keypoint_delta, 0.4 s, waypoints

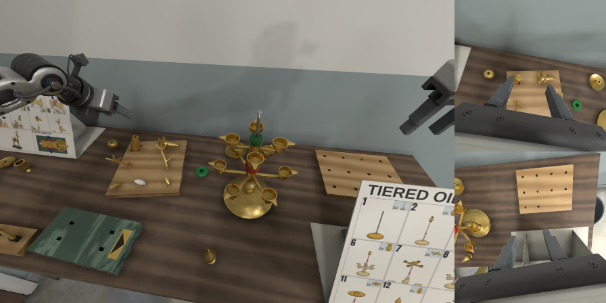R 373 218 283, 0 98 17, 100 0 1, 48. L -326 313 475, 13 79 59, 98 0 -20, 60. Base. Head 8 45. Camera 530, 0 71 71, 100 0 0

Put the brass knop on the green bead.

R500500500 L395595544461494532458493489
